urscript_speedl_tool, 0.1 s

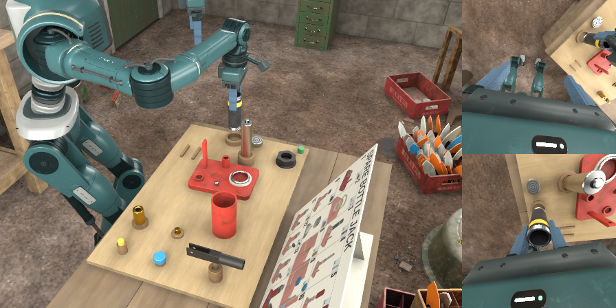R 12 678 1120, 0 100 0, -24 0 -97, 38. L -103 542 1285, 0 100 0, 17 0 -99, 110. Base. Camera 828, 0 61 79, 100 0 0

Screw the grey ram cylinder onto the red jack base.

speedl(in_tool([0.022, 0.062, -0.208, 0.00, 0.00, 0.00]), a=5) # right
rq_move(203) # right
speedl(in_tool([0.000, 0.000, 0.000, 0.00, 0.00, 0.00]), a=5) # left
rq_move(0) # left
set_base([0.000, 0.000, 0.00])
